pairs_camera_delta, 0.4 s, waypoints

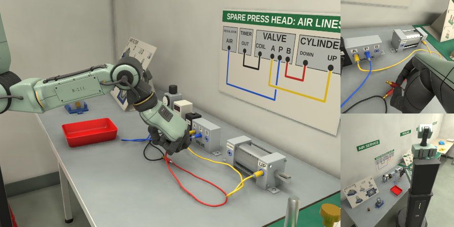R -5 103 908, -9 77 63, 92 30 -23, 0, tips 22 44 128, 25 66 130, 8 54 75, -13 51 67. Base. Camera 455, 0 -94 -34

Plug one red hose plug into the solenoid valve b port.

position x=+20 y=-17 z=+12 rotation rx=+7.2 ry=+25.9 rz=+11.6 grip=+1 thumb thumb_x=+3 thumb_y=+16 thumb_z=-9 index index_x=+4 index_y=-17 index_z=-11 middle middle_x=+0 middle_y=-1 middle_z=+1 ring ring_x=+0 ring_y=+0 ring_z=+0 | base forward=+0 left=+0 turn_left=+0.0
